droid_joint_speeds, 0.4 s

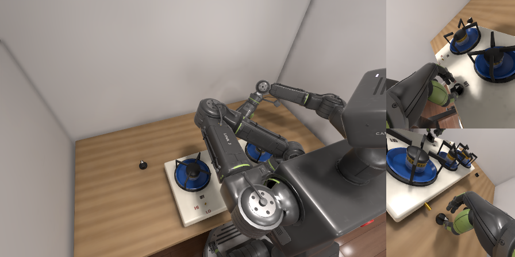R joints 71 32 -77 75 109 -76 -73, 491 -99 58, 0 0 -100, -33 94 0, 27, tips 15 26 124, 23 68 125, 6 68 125, -10 40 66, -21 39 59. L joints 92 -2 -103 135 107 -107 -137, 186 81 103, 0 0 -100, -10 -99 0, 27, tips 15 -26 124, 23 -68 125, 6 -68 125, -10 -40 66, -21 -39 60. Torso joints 452. Base. Camera -42 421 799, 61 -27 -74, -37 -93 3

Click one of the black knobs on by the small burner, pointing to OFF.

[-0.01, 0.00, 0.00, 0.00, 0.00, 0.00, 0.00, 0.72, 0.000, 0.000, 0.000, 0.000, 0.000, 0.000, 0.000, 0.000, 0.000, 0.000, 0.000, 0.000, 0.000, 0.000, 0.000, -0.19, 0.02, -0.08, -0.03, -0.18, -0.08, 0.02, 0.81, 0.000, -0.011, 0.000, 0.000, 0.011, 0.000, 0.000, 0.014, 0.000, 0.000, 0.000, 0.000, 0.000, 0.000, 0.000, 0.003, 0.000, 0.000, 0.000]
